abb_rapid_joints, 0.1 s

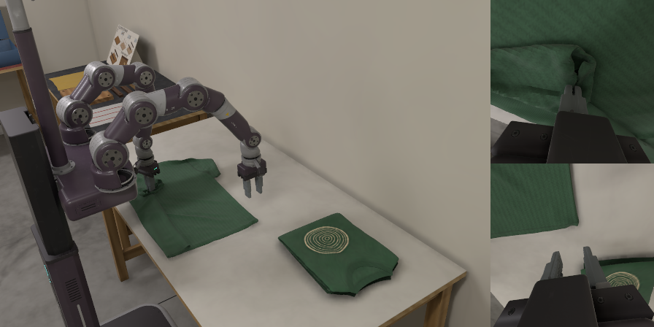R joints 9 46 26 71 0 36 -99, 523 -261 159, 0 0 -100, 100 0 0, 37. L joints 5 50 42 104 1 -16 17, 297 211 26, -1 0 -100, 39 -92 -1, 2. Torso joints 833. Base. Camera -257 -1529 1137, 44 74 -50, 84 -54 -6
T_ROB_R: MoveAbsJ [8.9,46.1,26.4,71.1,-0.1,36.0,-98.8], vmax, fine, tool0;
T_ROB_R: g_MoveTo 37.5;
T_ROB_L: MoveAbsJ [5.2,49.6,41.9,104.4,0.6,-15.7,16.9], vmax, fine, tool0;
T_ROB_L: g_MoveTo 2.4;
Set_torso [833.0];
Set_base [0.0,0.0,0.0];

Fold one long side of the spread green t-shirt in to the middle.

T_ROB_L: MoveAbsJ [5.0,49.4,41.7,104.4,0.6,-15.1,17.8], vmax, fine, tool0;
T_ROB_L: g_MoveTo 0.0;
Set_base [-0.1,0.0,0.0];
